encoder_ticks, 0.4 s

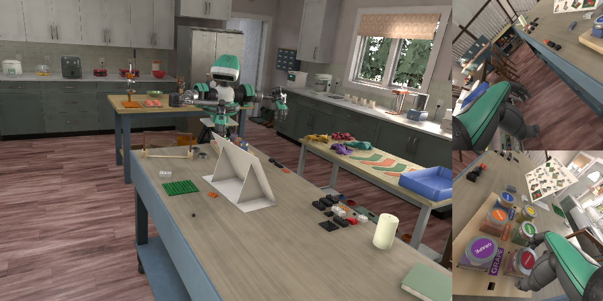R joints 94 60 -91 130 53 -92 93, 438 -188 94, 0 0 -100, 92 -39 0, 71, tips 14 4 124, 23 90 126, 6 90 125, -10 41 63, -21 39 56. L joints 70 77 -47 126 72 -84 45, 440 276 193, -1 0 -100, -100 0 1, 61, tips 15 -9 124, 24 -84 125, 6 -85 125, -10 -40 66, -22 -39 59. Torso joints 326. Base. Camera 2387 -1125 770, -84 42 -34, 42 90 8
3118,2728,1011,3527,2655,1004,3104,71,14,4,124,23,90,126,6,90,125,-10,41,63,-21,39,56,2849,2930,1510,3484,2867,1092,2561,61,15,-9,124,24,-84,125,6,-85,125,-10,-40,66,-22,-39,59,326,0,0,2048

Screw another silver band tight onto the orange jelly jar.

3148,2759,1053,3494,2707,1004,3027,76,15,1,124,24,92,126,6,92,125,-10,40,66,-21,39,59,2850,2928,1509,3484,2866,1091,2562,61,15,-8,124,24,-84,125,6,-85,125,-10,-40,65,-22,-40,59,326,0,0,2048
